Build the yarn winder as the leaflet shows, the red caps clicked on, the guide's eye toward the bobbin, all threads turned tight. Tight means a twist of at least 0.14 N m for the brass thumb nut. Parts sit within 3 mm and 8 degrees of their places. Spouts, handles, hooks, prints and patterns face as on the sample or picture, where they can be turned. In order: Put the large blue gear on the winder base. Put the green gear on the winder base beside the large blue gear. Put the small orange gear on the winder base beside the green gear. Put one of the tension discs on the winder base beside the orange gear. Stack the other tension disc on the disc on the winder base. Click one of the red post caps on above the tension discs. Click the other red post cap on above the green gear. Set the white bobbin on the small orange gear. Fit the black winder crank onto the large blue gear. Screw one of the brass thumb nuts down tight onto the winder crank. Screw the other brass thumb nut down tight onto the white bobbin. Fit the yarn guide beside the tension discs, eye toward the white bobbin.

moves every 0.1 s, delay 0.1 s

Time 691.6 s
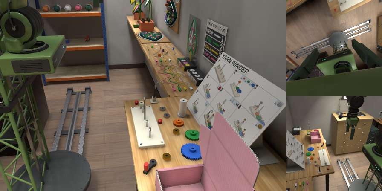C529 R453531506500600500503500400104e380378504

hold
B500502497
B500506488
B500511475
B499517462
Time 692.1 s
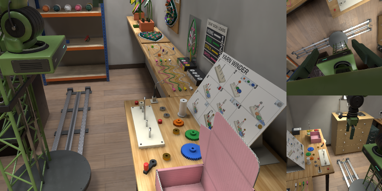C529 R453531505499600500500500400104e380378505

B499522452
B498526443
B496530435
B495533429
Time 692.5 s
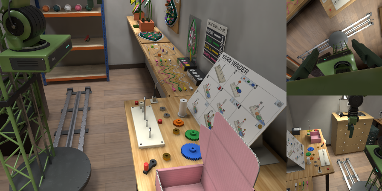C529 R450531500499600500485500401104e378378510

B493535425
B490535424
B488533425
B487531428
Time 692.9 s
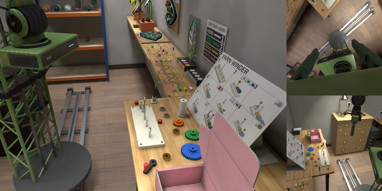C529 R442531493500600500463500407104e375378520

B486528433
B487524440
B488520449
B489516459
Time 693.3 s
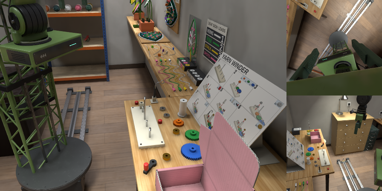C529 R430531489500600500444500417104e370378530

B492511470
B495506482
hold
hold
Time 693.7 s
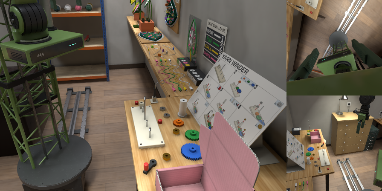C529 R425531488500600500439500421104e368378533

hold
hold
hold
hold
R500503500e500503500
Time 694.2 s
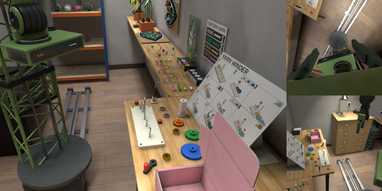C529 R426531488500600500439500421104e368378533

R500508500e500508500
R500513500e500514500
R500517500e500518500
R500522500e501520499
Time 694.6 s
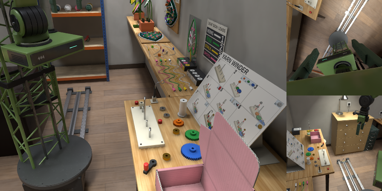C529 R426535488499600500439500421104e368381533

R500526500e504521497
R500524500e503521497
R500521500e501520500
R500519500e499520500
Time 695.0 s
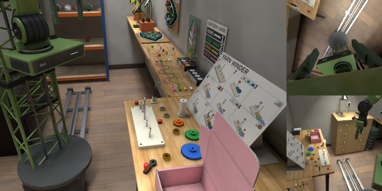C529 R426546488499600500439500421104e370390532

R500520500e500520500
R500519500e499520501
R500520500e500520500
R500519500e500520500
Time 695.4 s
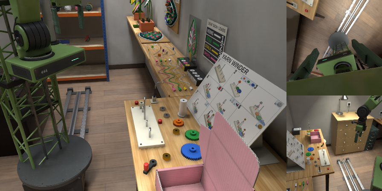C529 R425556488500600500439500421104e370401532

R500520500e501520500
R500520500e500520500
R500521500e500521500
R500519500e498521501
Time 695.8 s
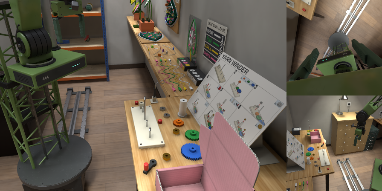C529 R426565488500600500439500421104e370410532

R500519500e499521501
R500520500e500520500
R500520500e500520500
R500520500e500520500
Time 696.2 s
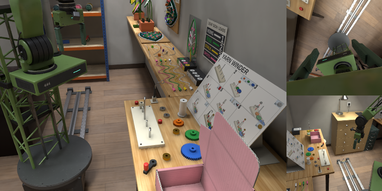C529 R426572488499600500439500421104e370417532

R500520500e500520500
R500520500e500520500
R500519500e499520501
R500519500e499520501
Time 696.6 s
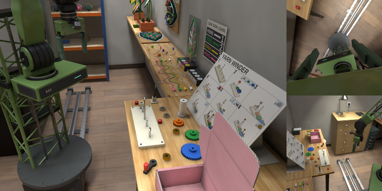C529 R425581488499600500439500421104e370426532

R500517500e498520502
R500513500e495519504
R500508500e496513503
R500504500e499505501
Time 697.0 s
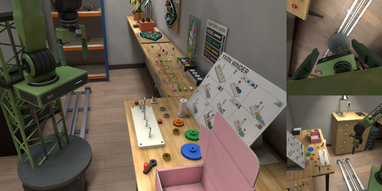C529 R426588488500600500439500421104e368434533

hold
hold
hold
R505502497500500500460
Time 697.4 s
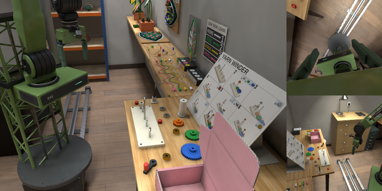C529 R426588488500600500439500421104e368436533

R512504492500500500460
R522509485500499500460
R530512480500499500460
R538514475500499500460
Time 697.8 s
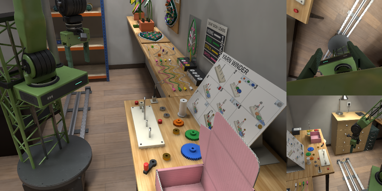C529 R435591482499600500440500420063e379437525

R541515473500499500473
R543516471500499500500
R543516471500499499500
R542516472499499499500
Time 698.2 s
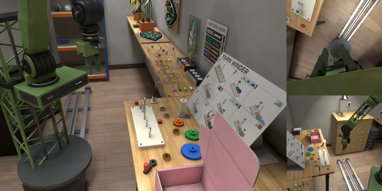C529 R453598470499600501441500419036e398442511

R542516472499499499500
R543516472500498500500
R542515472
R542515472500499499500
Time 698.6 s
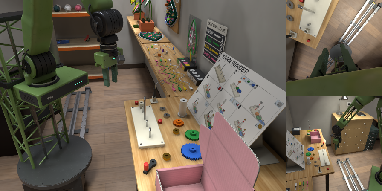C529 R469604459499600501443500418036e412448501

R542515472499499499500
R543516471499499499500
R543516472500498499500
R542516472
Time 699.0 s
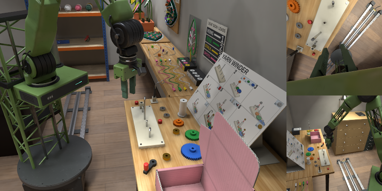C529 R491612445500600501444500417036e431459488

R542515472499499500500
R543515472499499500500
R542516472
R542516471500499499500
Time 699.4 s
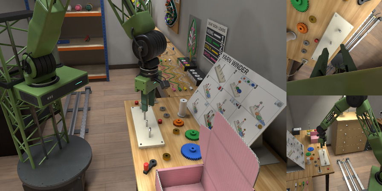C529 R507617434499600500446500416036e442468481

R542516471500498499500
R542515471
R543516472499499499500
R542515472499499499500
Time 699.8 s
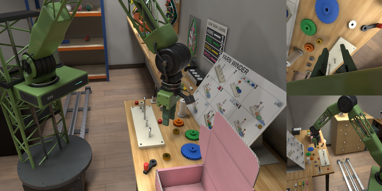C529 R526624422499600501447500415036e455481472

R541516472
R536519476500499500500
R528522482500498500500
R516520490
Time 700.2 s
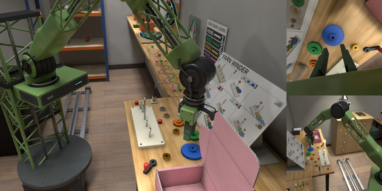C529 R543632411499600501449500414036e467496464

R505515496
R500507500
R499502500
hold
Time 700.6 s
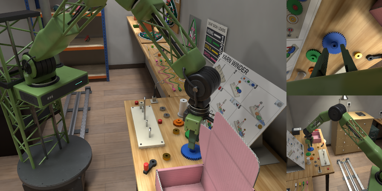C529 R545638409499600500449500414036e472502461

R500500500
hold
hold
R500504500
R500508499
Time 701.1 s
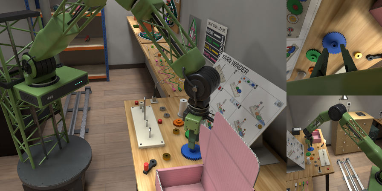C529 R545638409500600500449500414036e472502461

R500512499499500500500
R500514500
R500513501
R500509500
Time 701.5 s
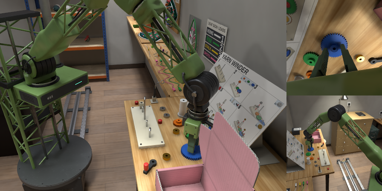C529 R545643409500600499449499414036e473504460

R500504500
hold
R500500500500500500478
hold
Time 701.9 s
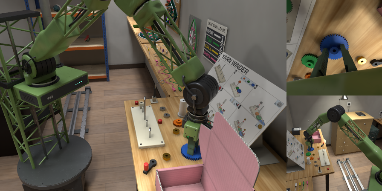C529 R545645409500600499449499414035e474505460

hold
hold
hold
hold
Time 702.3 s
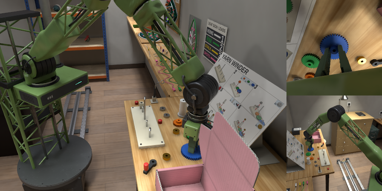C529 R545645409500600499449499414022e474505460

R500495500
R499488500
R494478502
R487471505
R475470511
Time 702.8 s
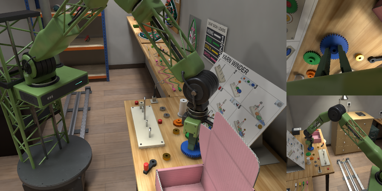C529 R544640410500600499449499414022e472502461

R464475516500501500500
R459480518
R457483519
R457486519
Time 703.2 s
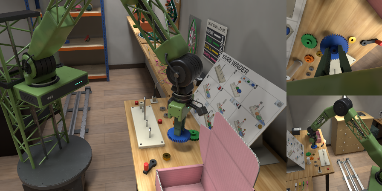C529 R528628417501600499448499414022e457484468

R457487519
R462496517
R469506513
R482512507
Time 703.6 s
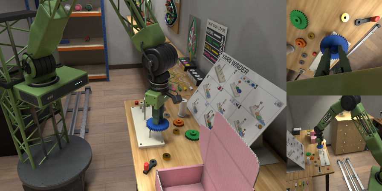C529 R512624424501600499449499414022e449476472

R492510503
R499507501
hold
hold
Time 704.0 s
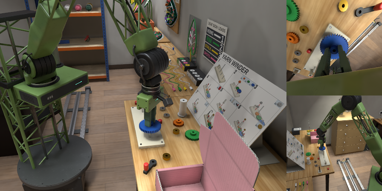C529 R507628426500600499449499414022e448476471

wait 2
R500502500
R500506500
R500511500
R500515500
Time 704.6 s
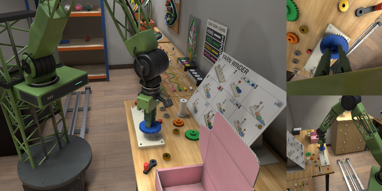C529 R507629426500600499449499414022e449477471

R500520500
R500522500
R500517500
R500511500
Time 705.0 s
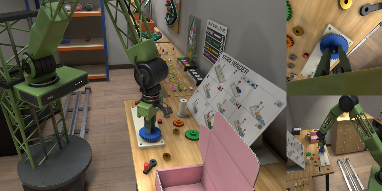C529 R507638426500600499449499414022e453481468

R500505500
R500501500
hold
hold
hold
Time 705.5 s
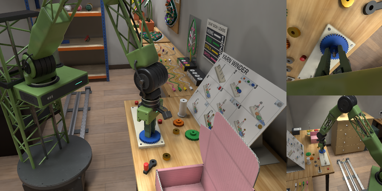C529 R507641426500600499449499414022e454483467

R500500500500501500510
hold
hold
hold
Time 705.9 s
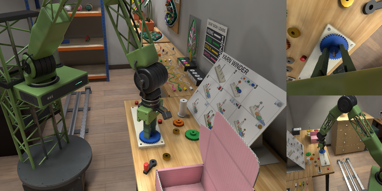C529 R507641426500600499448499415032e454483467

R500497500
R500492500
R500482500
R501471500
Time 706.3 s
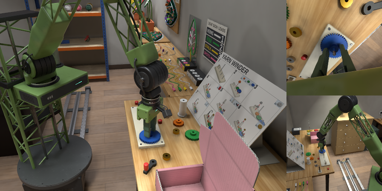C529 R507638426500600499448499415033e453482467

R509467502501500500503
R524470504501501500500
R537479505500502500500
R545490507500502500500
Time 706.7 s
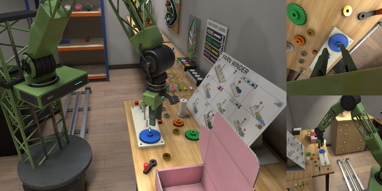C529 R514625427500600500447500415035e450477473

R548498507500502500500
R549501507500502500500
R548504507500502499500
R547512507500502499500
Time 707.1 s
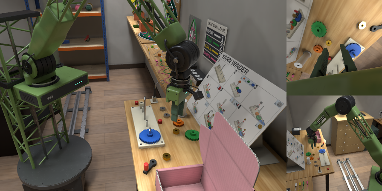C529 R535623430500600500444500417035e460482476

R539520506500502500500
R526527504500502500500
R514527502500502499500
R505521501
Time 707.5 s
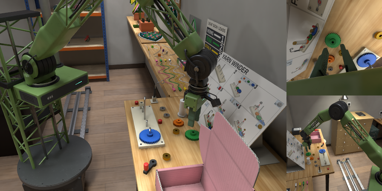C529 R550634432500600500442500419036e474495475

R501511501
R500504500
hold
hold
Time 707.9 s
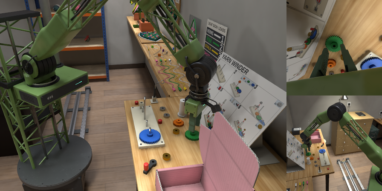C529 R550637432500600500441500419036e475497475

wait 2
R500504500
R500508500
R500513500500500501500
R499515501
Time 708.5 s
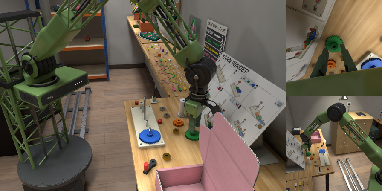C529 R550639432500600500441500419036e476497474

R500513501
R500508500
R500504500
hold
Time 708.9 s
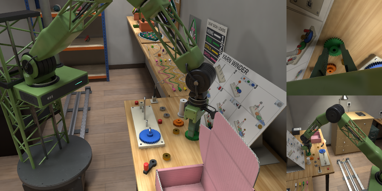C529 R550644433500600500441500419035e478500473

hold
R500500500500500500478
hold
hold
